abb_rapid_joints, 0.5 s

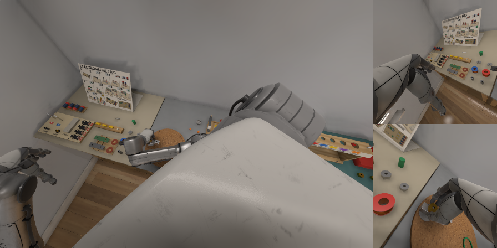R joints 15 5 -52 82 -20 -101 111, 506 -92 63, 0 0 -100, 53 -85 0, 24, tips 15 30 134, 26 69 136, 7 71 135, -11 47 60. L joints 20 30 -20 144 19 -115 43, 497 236 392, 0 0 -100, -100 0 0, 104, tips 9 10 133, 25 -112 135, 6 -113 135, -11 -113 131. Torso joints 939. Base. Head -44 60. Camera 103 -45 840, 36 -35 -87, -69 -72 0
T_ROB_R: MoveAbsJ [15.2,5.1,-52.3,81.9,-19.9,-100.6,110.5], vmax, fine, tool0;
T_ROB_R: g_MoveTo 24.0;
T_ROB_R: Set_thumb [15.1,29.9,134.3];
T_ROB_R: Set_index [25.9,69.0,135.9];
T_ROB_R: Set_middle [6.7,71.2,135.5];
T_ROB_R: Set_ring [-10.8,46.9,60.2];
T_ROB_L: MoveAbsJ [19.5,29.6,-20.4,143.9,18.8,-115.0,43.2], vmax, fine, tool0;
T_ROB_L: g_MoveTo 103.7;
T_ROB_L: Set_thumb [8.8,10.0,133.1];
T_ROB_L: Set_index [24.9,-112.4,134.9];
T_ROB_L: Set_middle [6.5,-112.6,135.3];
T_ROB_L: Set_ring [-11.3,-113.3,131.3];
Set_torso [938.7];
Set_base [0.0,0.0,0.0];
Set_head [-44.0,60.0];

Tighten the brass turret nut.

T_ROB_R: MoveAbsJ [15.1,5.1,-52.3,81.9,-19.8,-100.7,110.5], vmax, fine, tool0;
T_ROB_R: g_MoveTo 36.0;
T_ROB_R: Set_thumb [14.6,24.9,134.4];
T_ROB_R: Set_index [24.9,78.2,135.8];
T_ROB_R: Set_middle [6.7,77.2,135.5];
T_ROB_R: Set_ring [-10.7,44.9,68.2];
T_ROB_L: MoveAbsJ [19.5,29.6,-20.4,143.8,18.8,-115.0,43.2], vmax, fine, tool0;
Set_head [-43.9,60.0];
